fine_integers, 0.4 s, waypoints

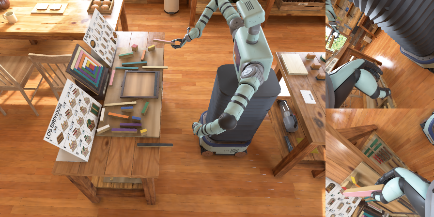R 516 -358 915, 100 1 4, 4 21 -98, 14, tips 13 25 104, 18 51 105, 3 52 105. L 349 290 644, 14 -4 -99, -1 100 -4, 39, tips 12 -13 104, 18 -65 106, 3 -65 106. Base. Camera 546 1142 2048, 2 -60 -80, -100 -3 -1
51647,-35767,91492,-10297,12652,-10579,1369,1322,2511,10427,1753,5118,10537,297,5162,10538,34909,29003,64392,-212,30010,-564,3853,1221,-1350,10442,1811,-6465,10574,291,-6460,10563,0,0,0

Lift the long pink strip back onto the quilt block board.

54418,-31095,87924,-12503,10983,-10286,0,1323,4311,9827,1682,3923,10078,368,4520,10234,34899,28983,64398,-207,30001,-573,3842,1239,-1409,10435,1808,-6470,10571,294,-6465,10559,-2,-10,0
